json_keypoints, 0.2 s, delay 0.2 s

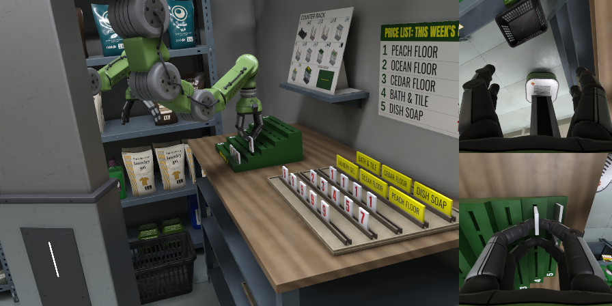R 498 -383 115, -2 4 -100, -43 90 4, 1, tips 18 -6 147, 18 10 147, -18 7 146, -18 -4 146. L 639 102 167, 0 0 -100, 0 -100 0, 126, tips 18 74 147, 18 -74 147, -18 -74 147, -18 74 147. Base. Camera -852 -596 503, 93 20 -31, 18 -98 -9
{"right": {"points": [501.1, -387.1, 235.2, 502.7, -392.1, 114.8, 493.8, -373.4, 115.7], "thumb": [18.4, -6.3, 146.5], "index": [18.4, 10.5, 146.8], "middle": [-18.4, 7.0, 145.8], "ring": [-18.4, -4.0, 145.9]}, "left": {"points": [639.5, 102.0, 286.9, 639.2, 29.2, 166.8, 639.3, 175.3, 167.1], "thumb": [18.4, 74.0, 146.6], "index": [18.4, -74.1, 146.5], "middle": [-18.4, -74.1, 146.5], "ring": [-18.4, 74.1, 146.5]}, "base": [0.0, 0.0, 0.000]}

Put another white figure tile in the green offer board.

{"right": {"points": [501.0, -387.6, 225.2, 503.3, -392.6, 104.9, 494.7, -374.5, 105.6], "thumb": [18.4, 4.0, 141.7], "index": [18.4, -5.6, 140.0], "middle": [-18.4, -6.5, 139.6], "ring": [-18.4, 9.7, 138.9]}, "left": {"points": [639.2, 101.9, 287.1, 639.2, 29.1, 166.9, 639.3, 175.2, 167.2]}, "base": [0.1, 0.0, 0.000]}
